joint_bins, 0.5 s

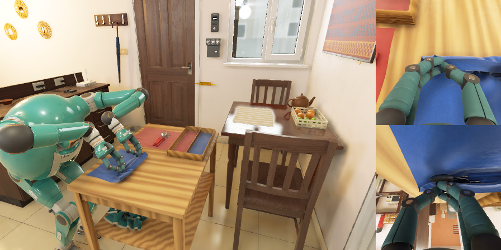R joints 132 60 -96 133 54 -82 19, 519 -91 803, 63 -1 -77, 1 100 -1, 0, tips 0 -5 145, 12 6 148, -12 6 146. L joints 122 55 -84 130 -129 89 14, 524 65 803, 65 -1 -76, -1 -100 0, 0, tips 0 11 145, 12 1 146, -12 -1 145. Torso joints 295. Base. Camera 1064 -749 1356, -28 88 -39, 95 30 -1

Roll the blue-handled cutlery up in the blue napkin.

128 125 121 135 115 124 140 0 128 128 128 128 128 128 128 128 128 125 125 124 135 116 134 138 1 128 128 128 128 128 128 128 128 128 127 128 128 128
